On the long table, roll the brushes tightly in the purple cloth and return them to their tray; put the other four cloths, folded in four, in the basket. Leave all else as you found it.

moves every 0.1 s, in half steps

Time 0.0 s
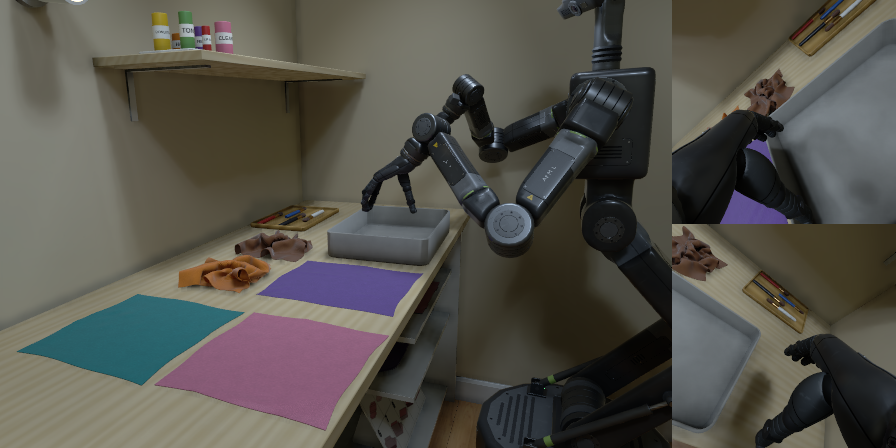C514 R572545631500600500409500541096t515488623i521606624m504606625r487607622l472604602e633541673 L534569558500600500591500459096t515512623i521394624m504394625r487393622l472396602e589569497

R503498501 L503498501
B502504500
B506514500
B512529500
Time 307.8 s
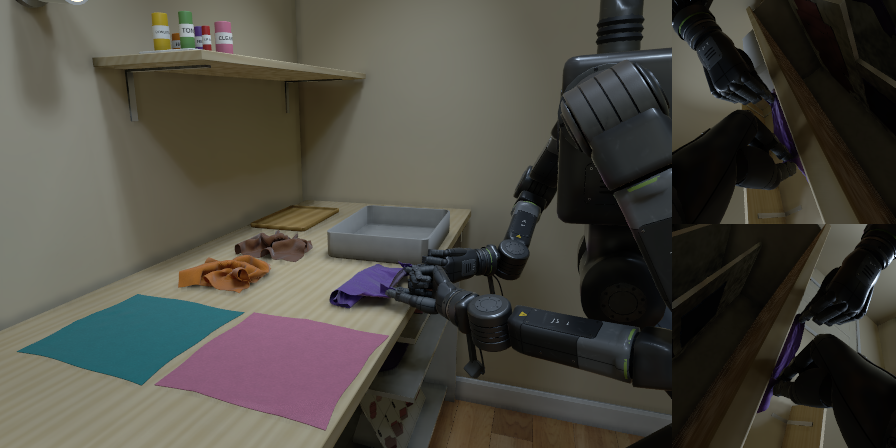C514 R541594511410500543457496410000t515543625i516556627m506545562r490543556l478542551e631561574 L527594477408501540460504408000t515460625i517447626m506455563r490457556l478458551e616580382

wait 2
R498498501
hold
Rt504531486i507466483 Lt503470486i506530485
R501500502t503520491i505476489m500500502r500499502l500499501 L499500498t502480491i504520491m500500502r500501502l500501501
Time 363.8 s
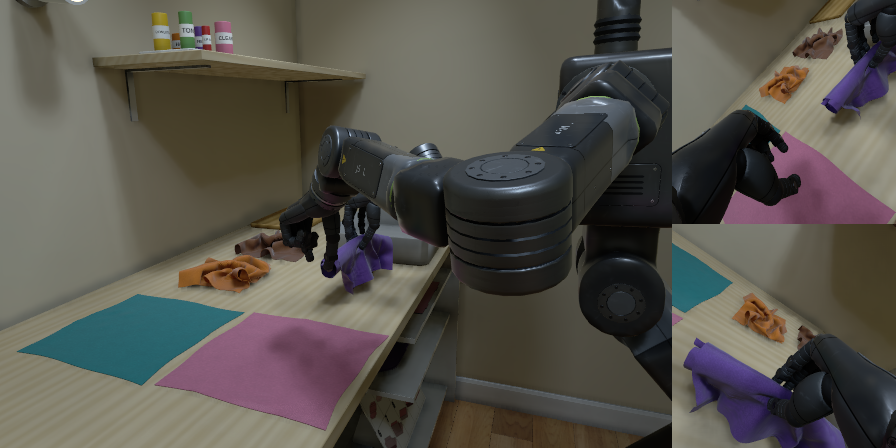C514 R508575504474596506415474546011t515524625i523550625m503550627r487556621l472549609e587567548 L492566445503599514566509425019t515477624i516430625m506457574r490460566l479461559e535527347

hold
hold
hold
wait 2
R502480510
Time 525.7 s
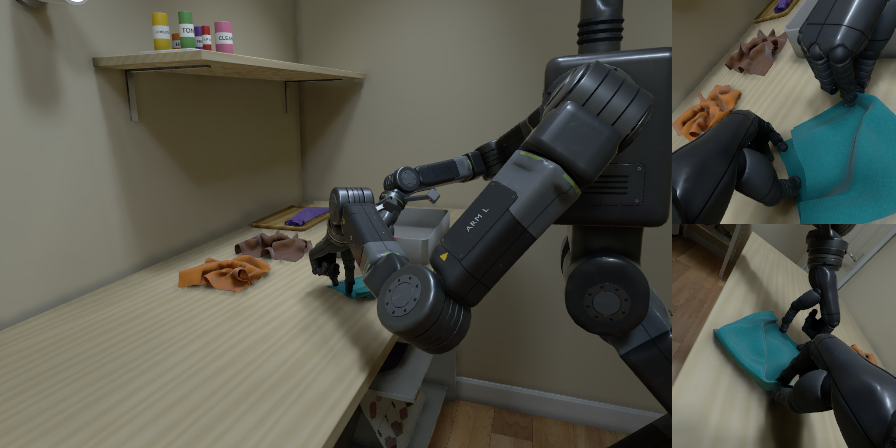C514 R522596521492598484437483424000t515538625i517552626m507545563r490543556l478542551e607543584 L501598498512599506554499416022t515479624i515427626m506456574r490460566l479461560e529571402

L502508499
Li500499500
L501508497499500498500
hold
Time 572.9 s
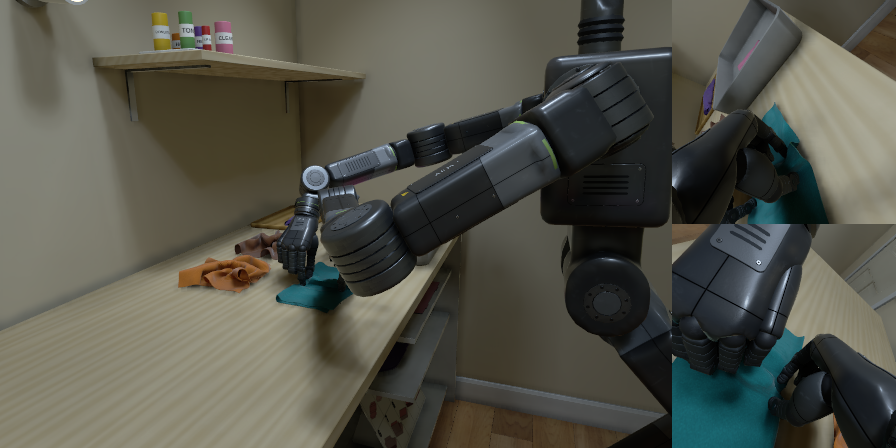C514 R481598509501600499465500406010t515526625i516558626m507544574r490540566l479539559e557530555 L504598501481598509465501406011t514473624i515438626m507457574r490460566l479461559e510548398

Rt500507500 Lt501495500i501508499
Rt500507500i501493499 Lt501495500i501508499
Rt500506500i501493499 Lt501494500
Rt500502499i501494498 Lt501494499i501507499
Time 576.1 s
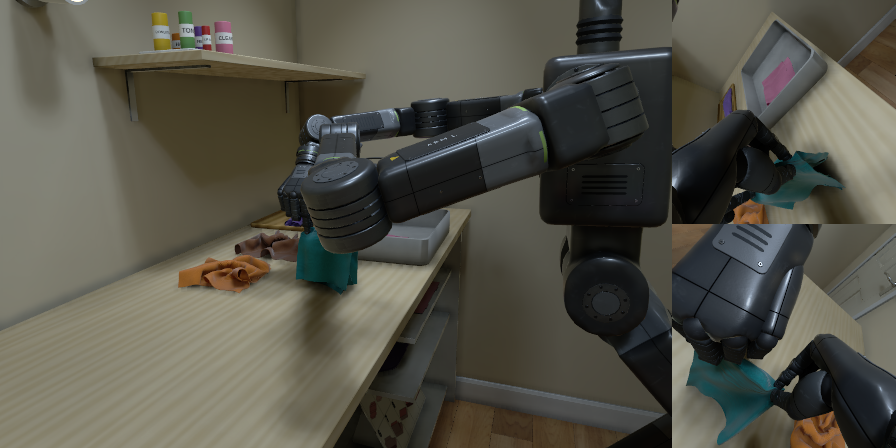C514 R483568509501600500464500407000t515534625i517548625m507545563r490543556l478542551e559514563 L505568501480598507464500407000t514463624i517448626m507455563r490457556l478458551e504534400

R509448507 L509446507
R510452509 L511450506500502500500
R511456506e508474509 L511456506
R511460506499502498500 L509460507
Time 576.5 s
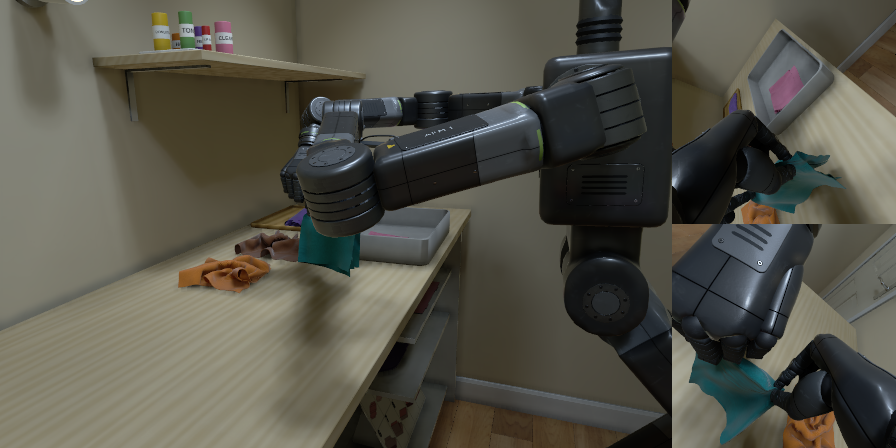C514 R485559511501600500464500407000t515534625i517548625m507545563r490543556l478542551e561509565 L507559503480598508463500407000t514463624i517448626m507455563r490457556l478458551e503530402

R509464507 L507464506
R506476504 L506476504
hold
hold
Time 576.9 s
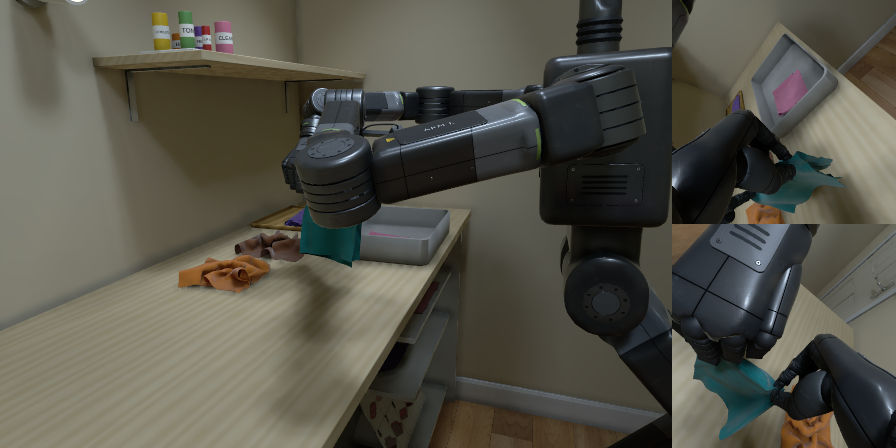C514 R486555512502600499463500407000t515534625i517548625m507545563r490543556l478542551e562506566 L508555503480598508463500407000t514463624i517448626m507455563r490457556l478458551e502527404

R501498497
hold
R502498499501500502500
hold
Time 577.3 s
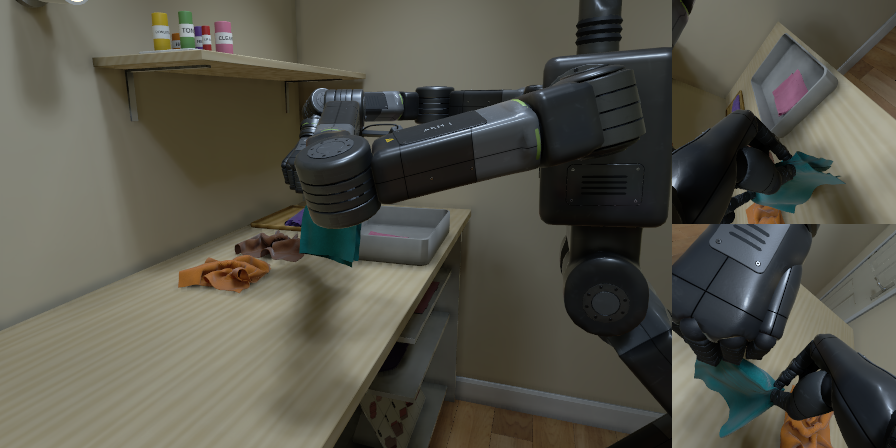C514 R486555512502600500463500407000t515534625i517548625m507545563r490543556l478542551e562506566 L508555503481598508463500407000t514463624i517448626m507455563r490457556l478458551e502527404

hold
hold
hold
hold
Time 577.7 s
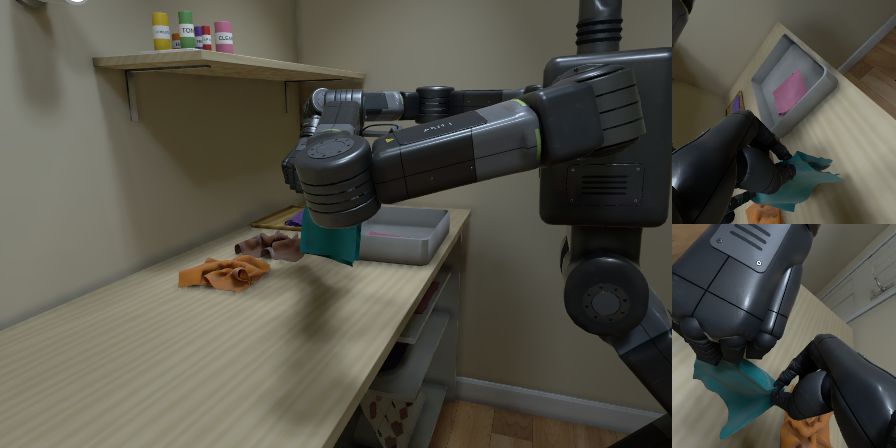C514 R486555512501600500463500407000t515534625i517548625m507545563r490543556l478542551e562506566 L508555503481598508463500407000t514463624i517448626m507455563r490457556l478458551e502527404

hold
hold
hold
hold
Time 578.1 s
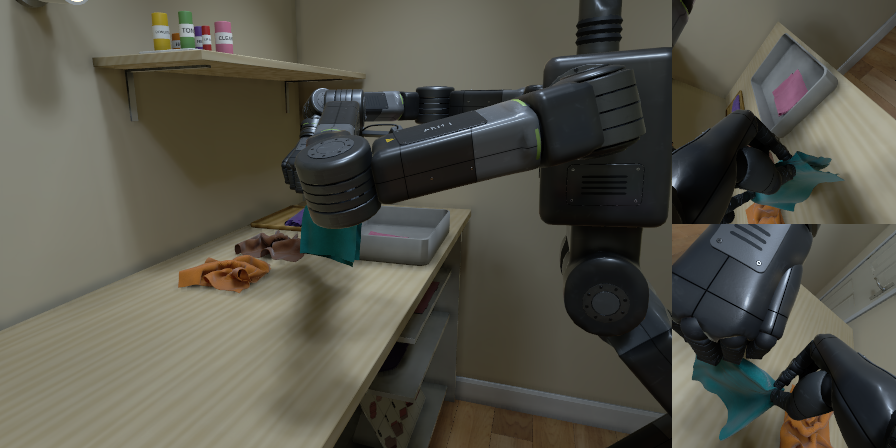C514 R486555512501600500463500407000t515534625i517548625m507545563r490543556l478542551e562506566 L508555503481598508463500407000t514463624i517448626m507455563r490457556l478458551e502527404

hold
hold
hold
hold
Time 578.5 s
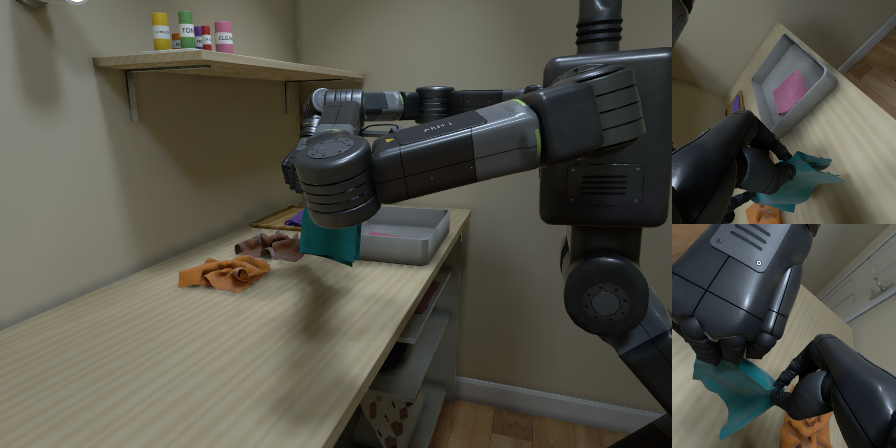C514 R486555512501600500463500407000t515534625i517548625m507545563r490543556l478542551e562506566 L508555503481598508463500407000t514463624i517448626m507455563r490457556l478458551e502527404

hold
hold
B500498500
B500488499
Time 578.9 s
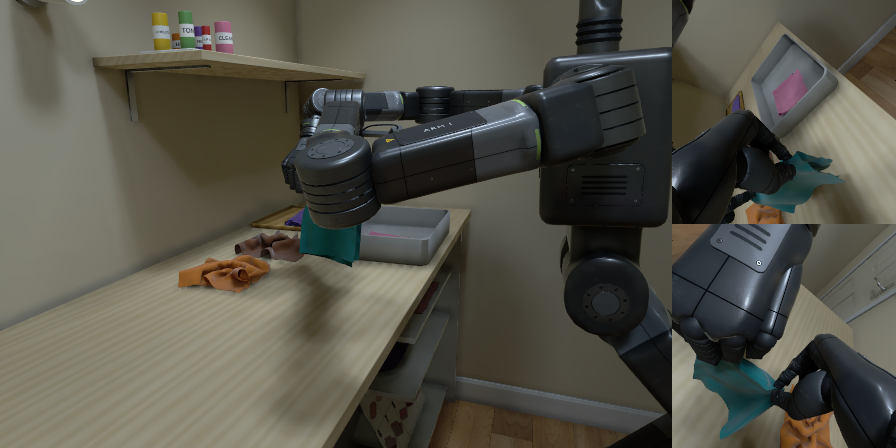C514 R486555512502600500463500407000t515534625i517548625m507545563r490543556l478542551e562506566 L508555504481598508463500407000t514463624i517448626m507455563r490457556l478458551e502527404

B499473498
B498459498
B498450498
B498448497
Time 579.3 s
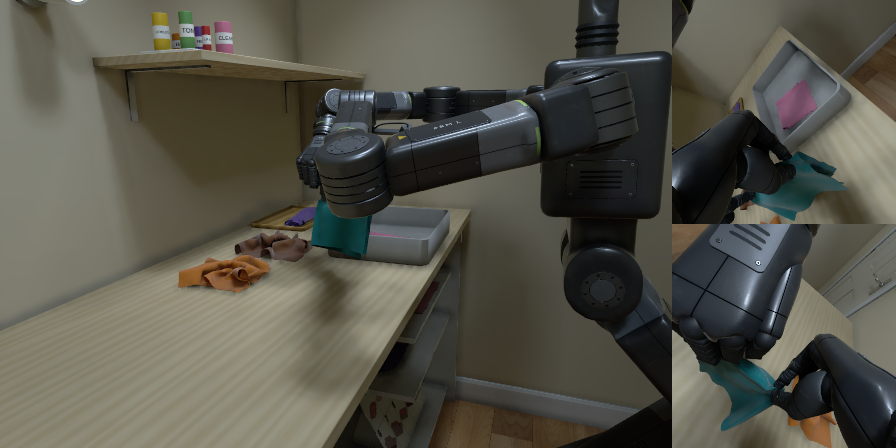C514 R494555530501600500462500407000t515534625i517548625m507545563r490543556l478542551e569506581 L516555521481598508463500407000t514463624i517448626m507455563r490457556l478458551e508527419

B499453497
B499463498
B499478499
L496498486
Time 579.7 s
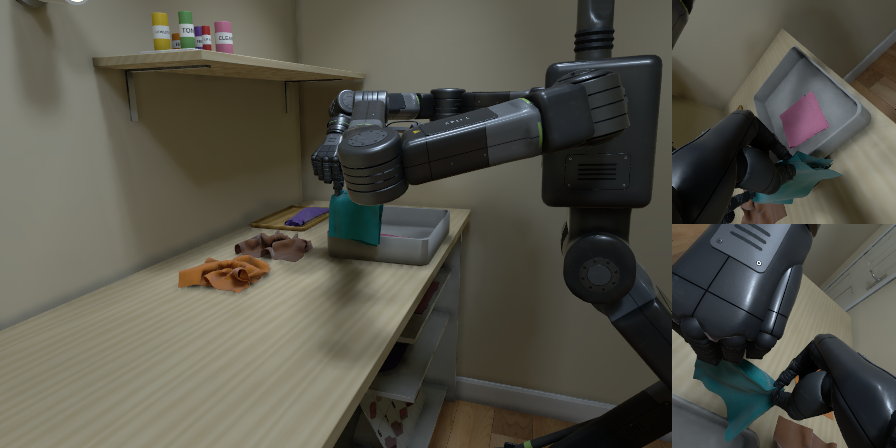C514 R500555544501600499462500408000t515534625i517548625m507545563r490543556l478542551e576506596 L522555535480598507462499407000t514463624i517448626m507455563r490457556l478458551e514528434

R500496489
hold
hold
hold
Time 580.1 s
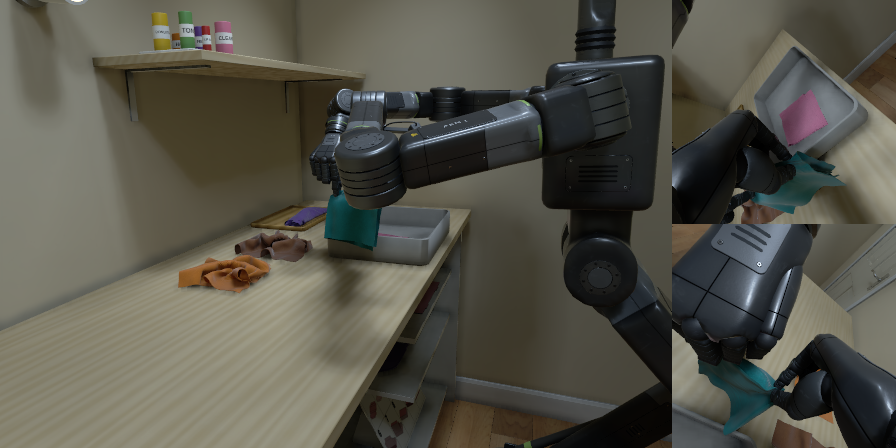C514 R499555541501600500462500408000t515534625i517548625m507545563r490543556l478542551e576506595 L521555533481598508462500407000t514463624i517448626m507455563r490457556l478458551e514528434

hold
hold
hold
hold
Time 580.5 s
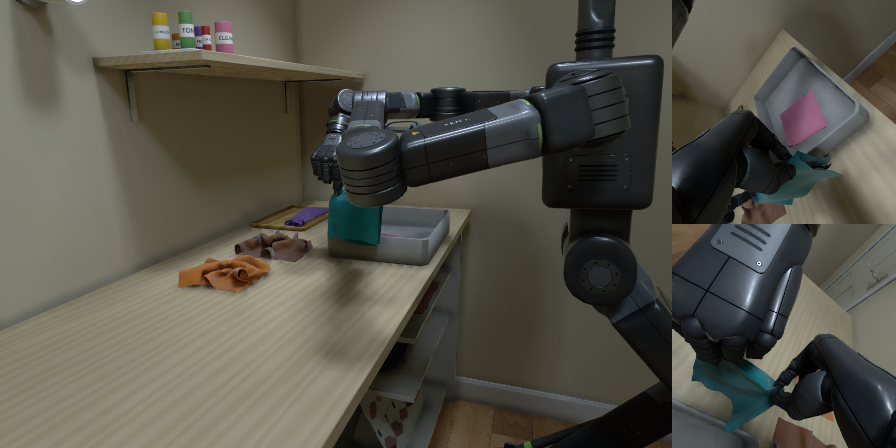C514 R499555542501600500462500408000t515534625i517548625m507545563r490543556l478542551e576506596 L521555533481598508462500407000t514463624i517448626m507455563r490457556l478458551e514527434

hold
hold
hold
hold
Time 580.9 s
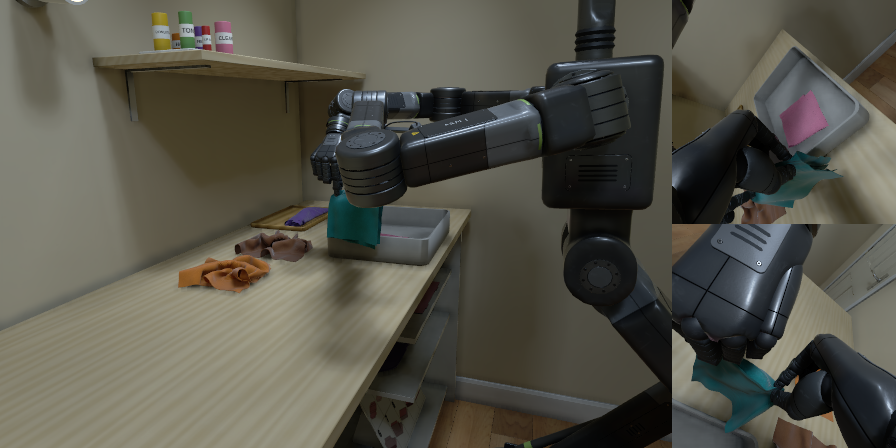C514 R499555542501600500462500408000t515534625i517548625m507545563r490543556l478542551e576506596 L521555533481598508462500407000t514463624i517448626m507455563r490457556l478458551e514527434

hold
hold
hold
hold
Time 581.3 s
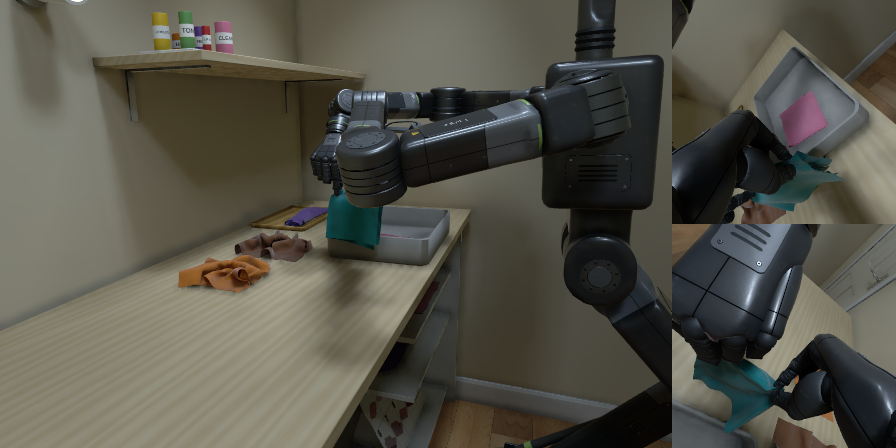C514 R499555542501600500462500408000t515534625i517548625m507545563r490543556l478542551e576506596 L521555533481598508462500407000t514463624i517448626m507455563r490457556l478458551e514527434

hold
hold
hold
hold
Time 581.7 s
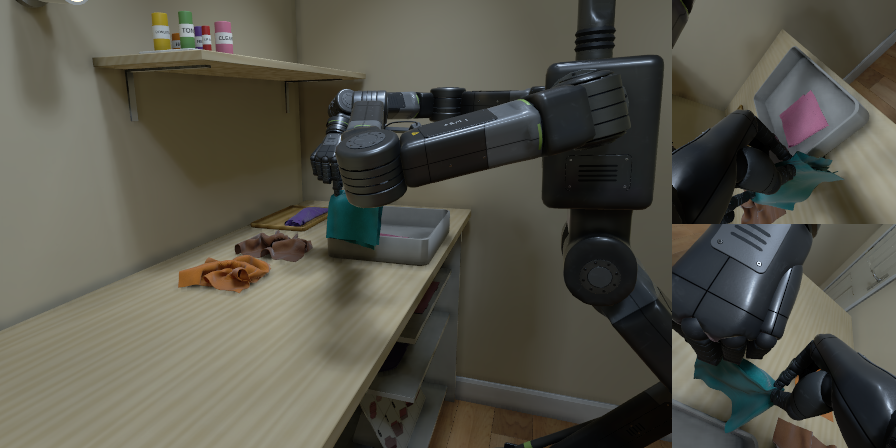C514 R499555542501600500462500408000t515534625i517548625m507545563r490543556l478542551e576506596 L521555533481598508462500407000t514463624i517448626m507455563r490457556l478458551e514527434

R508506508 L508506508
R513516516 L514516518
R518524523 L518522523
R519524524 L517522523
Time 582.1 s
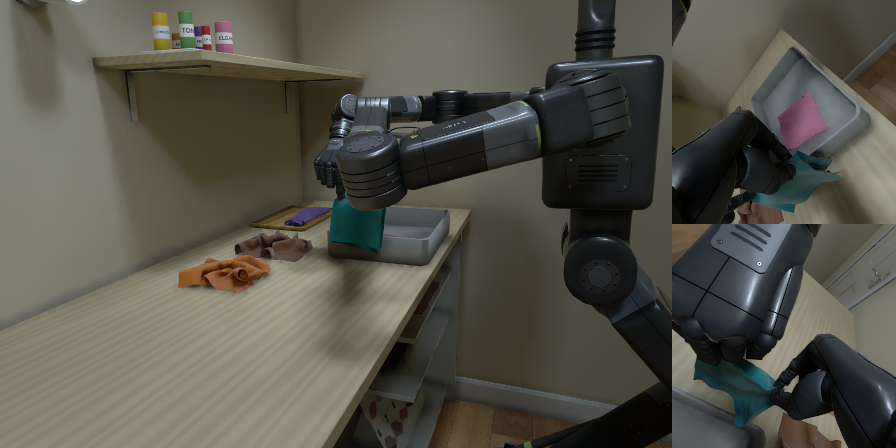C514 R502559545501600500462500408000t515534625i517548625m507545563r490543556l478542551e578508598 L524559537481598508462500407000t514463624i517448626m507455563r490457556l478458551e515529437

R519522524500498500500 L519522524
R519524524 L520524526
R520524526 L521524528
R520524531 L520524531502498499500
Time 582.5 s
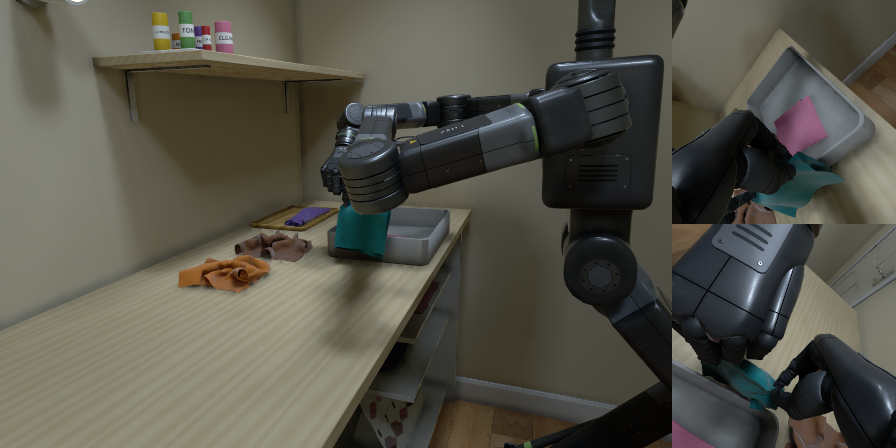C514 R505564551501600500463500407000t515534625i517548625m507545563r490543556l478542551e582511601 L527564543481598508462500407000t514463624i517448626m507455563r490457556l478458551e515532442

R520522535 L520524535
R521522539e521508517 L520524537
R520522541e522506516 L520520541
R521522543 L521520543
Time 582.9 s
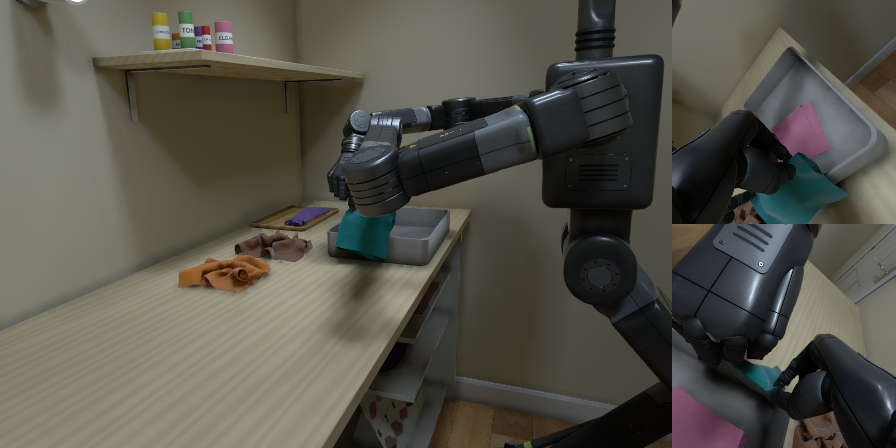C514 R509569559501600499463500407000t515534625i517548625m507545563r490543556l478542551e587513605 L531569551481598508463500407000t514463624i517448626m507455563r490457556l478458551e517535449

R522522545 L520520546
R522520545 L520522546
R520522546i505472484 L520522546
R520524546 L522524545
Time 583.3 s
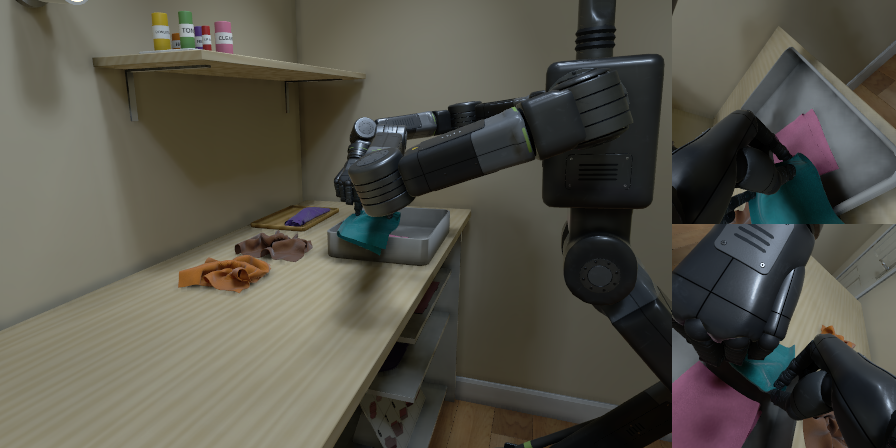C514 R513573568501600499463500407000t515534625i517548625m507545563r490543556l478542551e593516609 L535573560481598508463500407000t514463624i517448626m507455563r490457556l478458551e520537458

R519526544 L521526543
R518526542 L520526541
R517526539e515508509 L517526539
R518526536e512506508 L516526537
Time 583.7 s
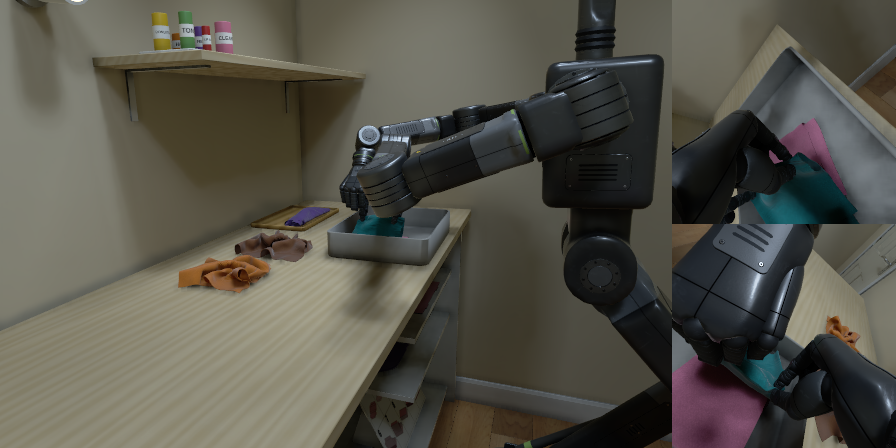C514 R516579577501600499463500407000t515534625i517548625m507545563r490543556l478542551e597519611 L538579569481598508463500407000t514463624i517448626m507455563r490457556l478458551e524539467

R517526534 L515528535e518504536
R516524532 L516524532e514492533
R514526531 L515526529e509484531
R512524528 L514524527e507480532
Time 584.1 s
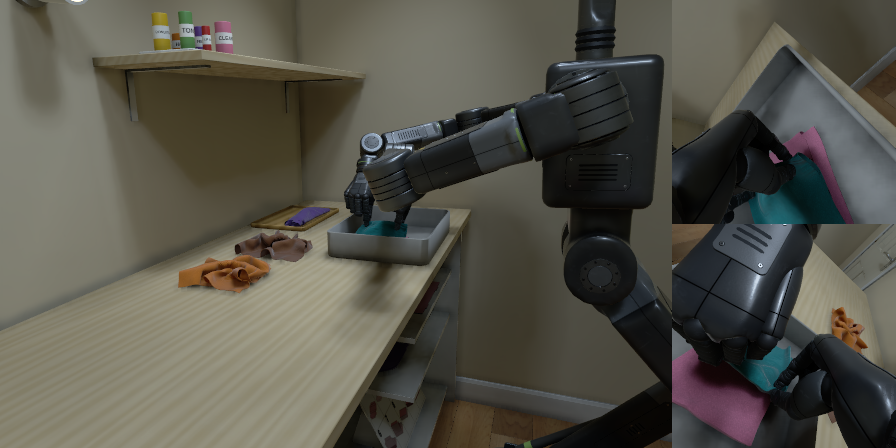C514 R520586585501600499463500407000t515534625i517548625m507545563r490543556l478542551e600521612 L542586577481598508463500407000t514463624i517448626m507455563r490457556l478458551e527538474

R512524523 L511524526e509482531
R512522523 L510522524e515492529
R512522523 L510520522
R511520519 L512520519
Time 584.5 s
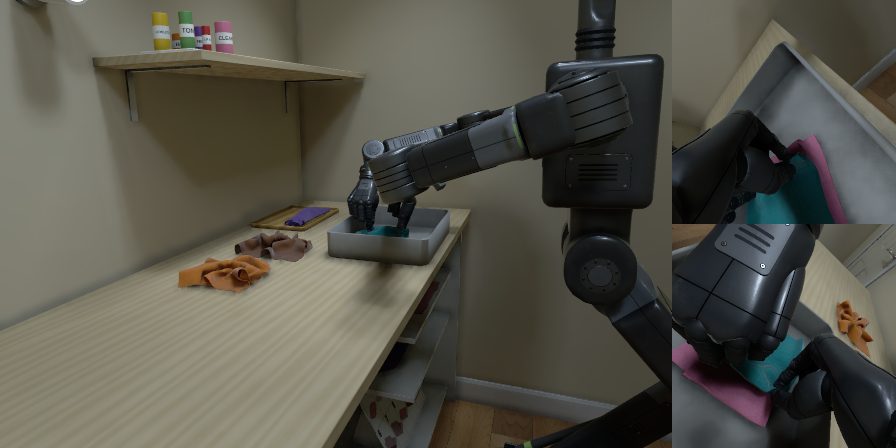C514 R522591590501600499463500407000t515534625i517548625m507545563r490543556l478542551e601523612 L544591582481598508463500407000t514463624i517448626m507455563r490457556l478458551e530537479

R506512513 L507512510
L503502503
R501498497
hold
